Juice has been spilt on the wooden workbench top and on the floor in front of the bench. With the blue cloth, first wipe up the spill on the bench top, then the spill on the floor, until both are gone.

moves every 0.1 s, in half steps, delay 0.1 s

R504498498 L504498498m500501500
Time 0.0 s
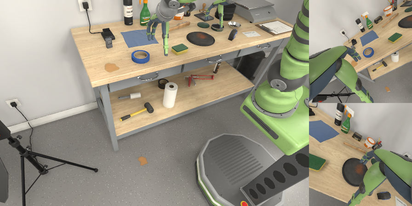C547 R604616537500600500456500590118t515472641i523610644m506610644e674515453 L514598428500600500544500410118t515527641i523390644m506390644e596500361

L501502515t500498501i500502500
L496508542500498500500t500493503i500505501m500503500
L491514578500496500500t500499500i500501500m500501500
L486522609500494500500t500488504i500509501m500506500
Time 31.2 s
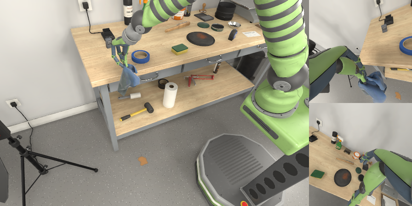C547 R613529532500600500456500590118t515472641i523610644m506610644e697502452 L476624428500600500587501452000t514478647i522463642m504463642e568513385

L505498496
hold
hold
hold
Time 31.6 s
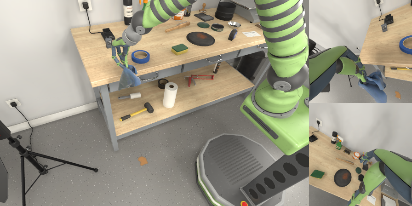C547 R613530532500600500456500590118t515472641i523610644m506610644e697502452 L476624428500600500587500452000t514478647i522463642m504463642e569512384

hold
hold
R504500498e493504495 L502498499
R504506498e493510495 L504504498
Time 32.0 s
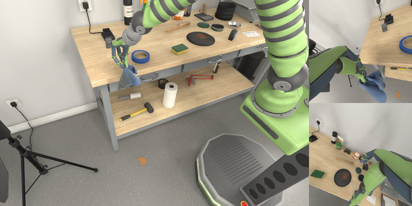C547 R613529532500600500456500590118t515472641i523610644m506610644e697502452 L476624427500600500587500452000t514478647i522463642m504463642e569512384

R504514498e494518496 L504512498e502516508
R504524500e497526499 L504522498e502526508
R504532500e498536501 L503532501e501536506
R504542498e498546501 L503540501e499546503
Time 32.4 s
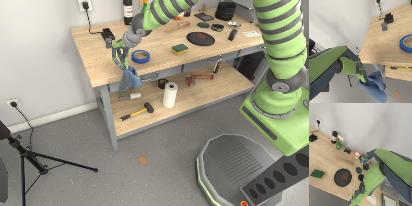C547 R613532532500600500456500590118t515472641i523610644m506610644e696504451 L476627427500600500587500451000t514478647i522463642m504463642e569514385

R504550498e498552501 L502550499e499554503
R504558498e500556500 L504558498e496558502
R505566497e501556497 L504564498e494562501
R505566497e501558497 L504564498e494562501
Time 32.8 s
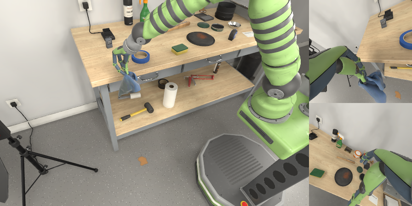C547 R613541532500600500456500590118t515472641i523610644m506610644e696512451 L476636428500600500587500452000t514478647i522463642m504463642e569522385

R504562498e499558498 L502562499e496562502
R504558498e498558501 L502556499e496560502
R504556498e498558501 L502554499e498558501
R504556498e498558501 L502554499e498558501
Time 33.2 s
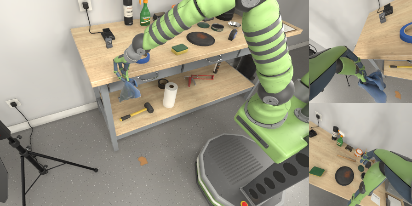C547 R613551532500600500456500590118t515472641i523610644m506610644e696520451 L476646427500600500588500452000t514478647i522463642m504463642e568531385

R504554498e496558502 L504552500e500558500
R504554498e496558502 L504554500e498558501
R504554500e496558502 L504552498e500556500
R504552500e496558502 L502550499e501556502
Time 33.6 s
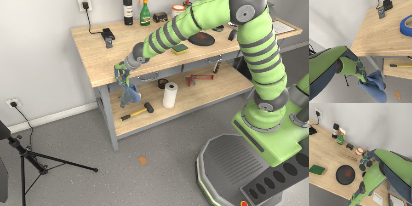C547 R613560532500600500456500590118t515472641i523610644m506610644e697529451 L476655427500600500587500452000t514478647i522463642m504463642e568540385

R504556498e498558501 L502554499e498558501
R504554498e498558501 L502552499e498558501
R504554498e498558501 L502554499e498558501
R504552498e496558502 L502552499e501556502
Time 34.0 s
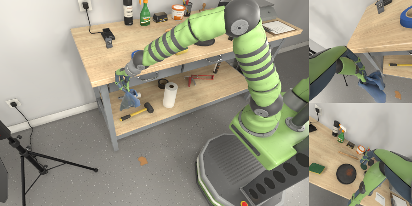C547 R613569532500600500456500590118t515472641i523610644m506610644e696538451 L476664427500600500587500452000t514478647i522463642m504463642e568549385

R504556498e498558501 L502554499e498558501
R504556498e498558501 L504554500e498558501
R504556498e498558501 L504554498e498558501
R504554498e496558502 L504552498e501558502
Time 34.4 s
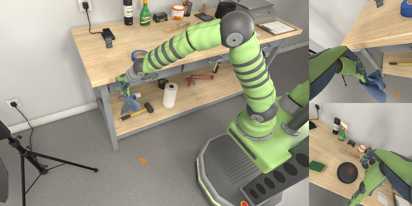C547 R613578532500600500456500590118t515472641i523610644m506610644e696547451 L476672427500600500587500452000t514478647i522463642m504463642e568558385

R504556498e498560501 L502554499e498558501
R502558499e498560501 L503556501e498560501
R503556501e498560501 L502556499e498560501
R504556500e498558501 L502556499e498560501
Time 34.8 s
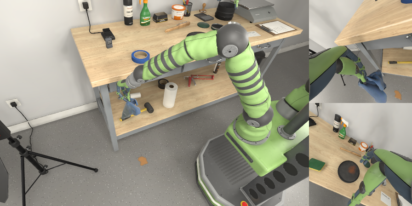C547 R613587532500600500456500590118t515472641i523610644m506610644e696556451 L476682427500600500587500452000t514478647i522463642m504463642e568567385

R504554500e498558501 L502552499e500558500
R504554498e498558501 L502552499e498558501
R504554498e498558501 L502552499e500558500
R504556498e498558501 L502556499e498558501
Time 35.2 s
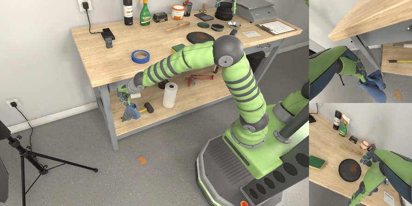C547 R613596532500600500456500590118t515472641i523610644m506610644e696565451 L476690427500600500587500452000t514478647i522463642m504463642e568576385

R504556498e498558501 L502554499e498558501
R502556499e498558501 L502556499e499558503
R502554499e498558501 L502554499e499558503
R502554499e496558502 L503552501e501556502
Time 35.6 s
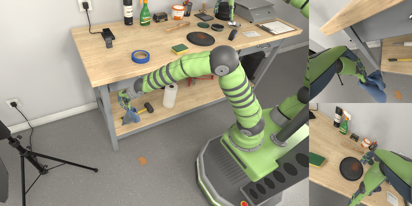C547 R613605532500600500456500590118t515472641i523610644m506610644e696574451 L476700427500600500587500452000t514478647i522463642m504463642e568585385

R504554498e498558501 L503552501e500556500
R504554498e498558501 L502552499e500556500
R504552498e498558501 L502552499e500556500
R504548498e496558502 L502548499e503554501
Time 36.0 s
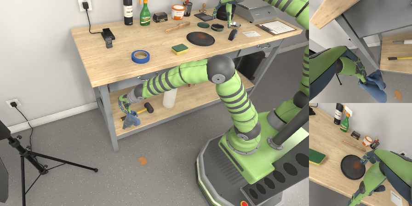C547 R613613532500600500456500590118t515472641i523610644m506610644e696583451 L476708427500600500587500452000t514478647i522463642m504463642e568594385

R504542498e495558504 L502540499e506552499
R503534501e495548504 L502530499e504542500
R502524499e495534504 L502522499e503530501
Re496518502 Le500518500
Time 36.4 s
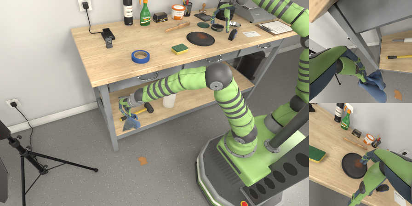C547 R613620532500600500456500590118t515472641i523610644m506610644e696592451 L476715427500600500587500451000t514478647i522463642m504463642e569602385

hold
hold
hold
hold
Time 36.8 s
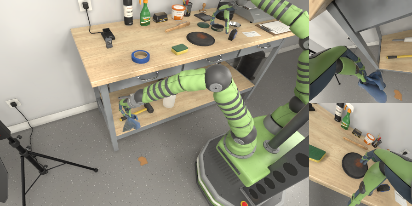C547 R613621532500600500456500590118t515472641i523610644m506610644e696594451 L476716428500600500587500452000t514478647i522463642m504463642e569604385

hold
hold
hold
hold
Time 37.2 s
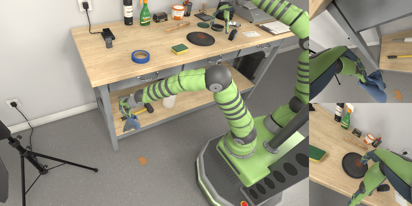C547 R613621532500600500456500590118t515472641i523610644m506610644e696594451 L476716428500600500587500452000t514478647i522463642m504463642e569604385

L507526497500498500500
L511556495500496500500
L517594494500494500500
L522618494501492502500
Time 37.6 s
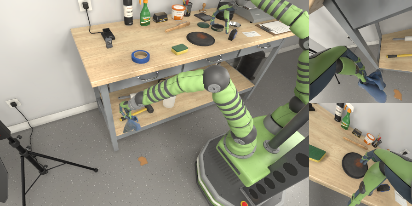C547 R613621532500600500456500590118t515472641i523610644m506610644e696594451 L477721427500600500588500453000t514478647i522463642m504463642e568605385

L523636493501492502500
L524644490501490502500
L524646490501490502500
L526646490501490502500
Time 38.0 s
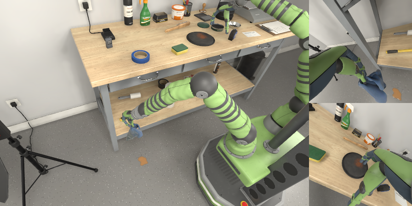C547 R613621532500600500456500590118t515472641i523610644m506610644e696594451 L480743426500600500590500457000t514478647i522463642m504463642e559613385

L524646490501492502500
L524646490501492502500
L525646492501492502500
L527646491501490502500
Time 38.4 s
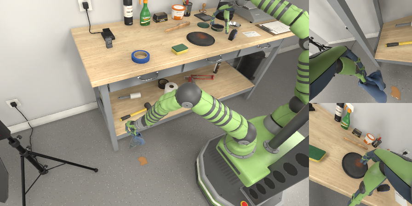C547 R613621532500600500456500590118t515472641i523610644m506610644e696594451 L483766425499600500592501461000t514478647i522463642m504463642e547626384

L525646492501490502500
L524646490501490502500
L524646490501490502500
L525646492501492502500e453632505
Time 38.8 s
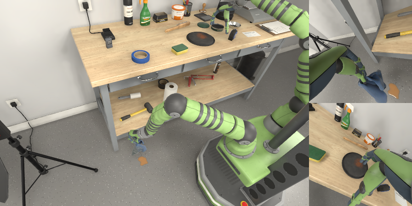C547 R613621532500600500456500590118t515472641i523610644m506610644e696594451 L487790423498600500594502466000t514478647i522463642m504463642e537644385

L525648492500492500500e460640504
L524648490501492502500
L524646490501490502500
L525646492501488502500
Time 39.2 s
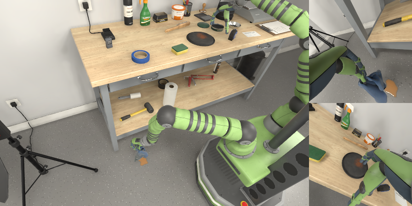C547 R613621532500600500456500590118t515472641i523610644m506610644e696594451 L491813422498600500595502470000t514478647i522463642m504463642e530665386

L525646497501488502500
L526646503501488502500
L524642513e510646522
L524638522e518644524
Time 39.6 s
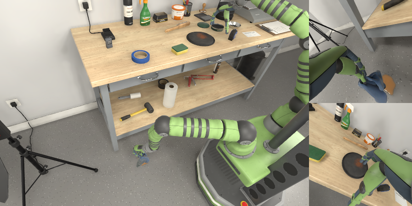C547 R613621532500600500456500590118t515472641i523610644m506610644e696594451 L494834422498600501597502476000t514478647i522463642m504463642e528687388

L523632533e526638532
L522626545e535634541
L521618557e543626548
L521608566e550620558
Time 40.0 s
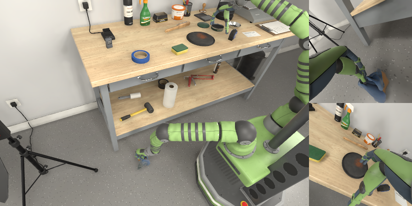C547 R613621532500600500456500590118t515472641i523610644m506610644e696594451 L497858427498600501597502478000t514478647i522463642m504463642e531709393

L520596573e556608560
L520582579e558598561
L522564587e557580563
L526546590e554564565
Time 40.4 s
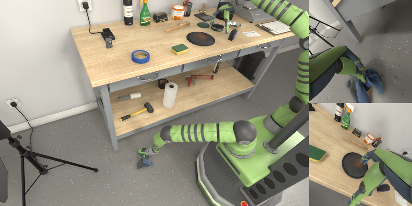C547 R613621532500600500456500590118t515472641i523610644m506610644e696594451 L500873439498600501597502478000t514478647i522463642m504463642e539727402

L525530588e547546561
L525518584e540534556
L521510570
L515504555
